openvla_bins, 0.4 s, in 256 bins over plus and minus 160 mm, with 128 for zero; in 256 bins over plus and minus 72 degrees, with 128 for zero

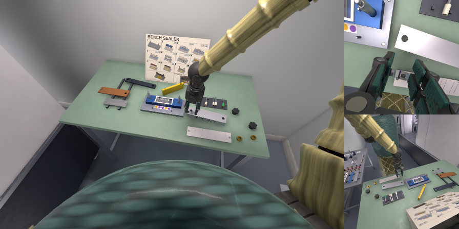R 106 -33 742, 0 58 82, 96 23 -16, 37. Base. Head -3 54. Camera 695, 0 -59 -81

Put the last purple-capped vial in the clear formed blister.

95 98 136 128 97 85 71 128 128 128 128 128
